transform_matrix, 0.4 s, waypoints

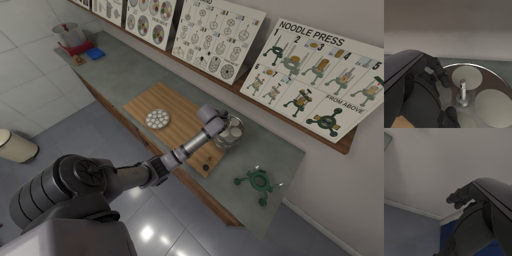R 523 -318 283, 0 -12 -99, 99 -11 1, 96, tips 15 -12 123, 26 105 124, 5 106 125, -16 106 122, -40 102 103. L 608 339 183, 27 -37 -89, -72 -69 7, 18, tips 15 -23 108, 23 -69 110, 5 -44 74, -11 -40 66, -27 -38 59. Base. Head 56 57. Camera 199 58 850, 30 46 -84, 83 -55 0
right matrix: 0.114 0.993 -0.001 0.523 0.986 -0.114 -0.125 -0.318 -0.124 0.013 -0.992 0.283; gripper: 0.096; thumb: 0.015 -0.012 0.123; index: 0.026 0.105 0.124; middle: 0.005 0.106 0.125; ring: -0.016 0.106 0.122; little: -0.040 0.102 0.103
left matrix: 0.636 -0.724 0.266 0.608 -0.628 -0.687 -0.367 0.339 0.449 0.066 -0.891 0.183; gripper: 0.018; thumb: 0.015 -0.023 0.108; index: 0.023 -0.069 0.110; middle: 0.005 -0.044 0.074; ring: -0.011 -0.040 0.066; little: -0.027 -0.038 0.059
base: 0.000 0.000 0.000
head: 0.984 0.992

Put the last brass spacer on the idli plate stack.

right matrix: 0.115 0.993 -0.001 0.522 0.986 -0.114 -0.125 -0.317 -0.125 0.013 -0.992 0.283
left matrix: 0.485 -0.856 0.179 0.532 -0.751 -0.513 -0.416 0.339 0.448 0.067 -0.891 0.183; thumb: 0.015 -0.024 0.108; index: 0.023 -0.070 0.110; ring: -0.012 -0.041 0.065
